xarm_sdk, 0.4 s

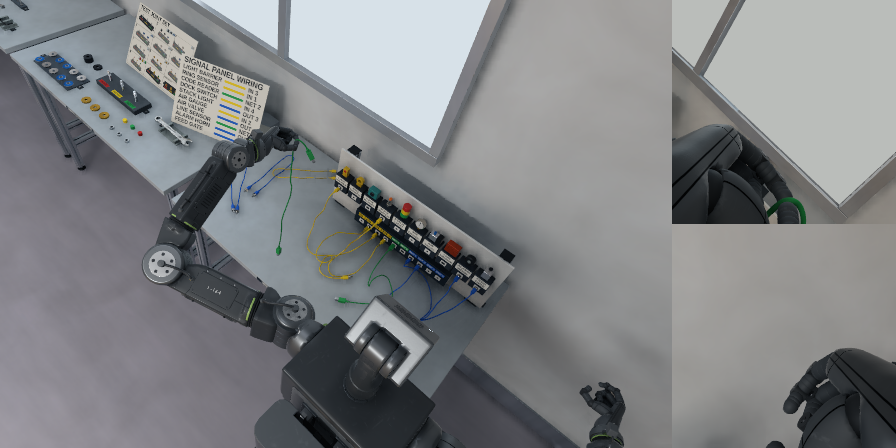R 506 -401 388, 56 79 -26, 82 -58 0, 14, tips 14 21 90, 15 58 92, 5 36 63, -8 34 55, -18 33 50. L 401 525 585, 71 -66 -24, -67 -74 7, 0, tips 15 -31 90, 16 -43 92, 5 -38 52, -8 -36 47, -18 -35 43. Base. Camera -248 -58 1390, 51 33 -79, 67 -73 13
right.set_servo_cartesian([506.5, -400.8, 388.2, 179.4, -74.9, 55.4])
right.set_gripper_position(146)
right.move_thumb(14.0, 20.8, 90.2)
right.move_index(14.6, 58.0, 91.9)
right.move_middle(5.0, 36.4, 62.8)
right.move_ring(-8.5, 33.8, 55.5)
right.move_little(-18.3, 32.8, 50.2)
left.set_servo_cartesian([401.1, 525.0, 585.3, 164.5, -75.5, -26.8])
left.set_gripper_position(0)
left.move_thumb(14.6, -31.4, 90.0)
left.move_index(16.0, -42.9, 91.7)
left.move_middle(5.3, -38.2, 52.2)
left.move_ring(-8.1, -36.2, 46.8)
left.move_little(-18.2, -34.6, 42.6)
base.move(0.0, 0.0, 0.0)

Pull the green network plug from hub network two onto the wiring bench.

right.set_servo_cartesian([506.4, -400.9, 388.2, 179.4, -74.8, 55.5])
right.move_thumb(14.3, 20.1, 90.3)
right.move_middle(5.0, 36.4, 62.7)
right.move_ring(-8.5, 33.8, 55.3)
right.move_little(-18.1, 32.8, 50.3)
left.set_servo_cartesian([405.2, 527.3, 569.8, 164.6, -75.5, -26.9])
left.set_gripper_position(5)
left.move_thumb(15.2, -37.9, 87.1)
left.move_index(17.8, -35.3, 87.3)
left.move_middle(5.3, -38.2, 52.1)
left.move_ring(-8.2, -36.3, 46.6)
left.move_little(-18.0, -34.6, 42.6)
